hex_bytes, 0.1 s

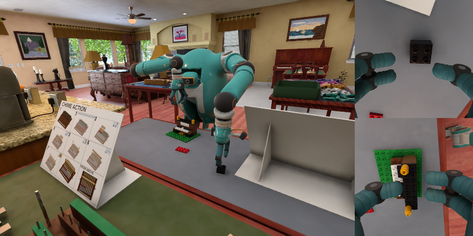R -4 273 1017, 0 100 0, 67 0 74, 25, tips 0 -22 129, 12 20 131, -12 20 131. L 156 392 599, 0 100 2, -40 2 -92, 42, tips 0 30 130, 12 -29 131, -12 -28 131. Base. Camera 436, -1 33 94, 100 4 0

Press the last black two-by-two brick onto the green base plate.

800800800800800800CD880080080080080080080080080080D80C8317F87F27E1AB9800800800800800800800800800800800800
